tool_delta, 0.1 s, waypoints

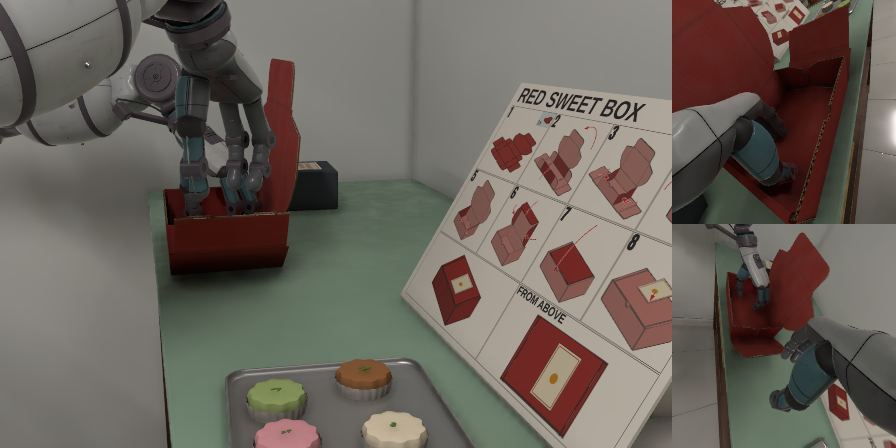R -130 154 799, -2 100 -6, 41 7 91, 66, tips 21 16 153, 29 99 154, 6 104 154. L -195 295 1126, -1 100 0, -86 -1 52, 53, tips 21 -21 153, 30 -95 154, 5 -95 154. Base. Camera 318, 0 25 97, 100 0 0

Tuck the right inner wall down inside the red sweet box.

R499501502500500501484t500509500i500496500m500489500 L501502515500500500485t500494499i500503500m500501500 B500499500
